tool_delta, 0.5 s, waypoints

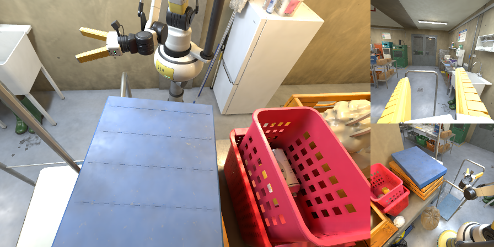R -379 452 679, -99 7 -9, -11 -24 96, 111. Camera 836, 8 81 58, 99 -10 0

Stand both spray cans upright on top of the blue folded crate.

R546512497
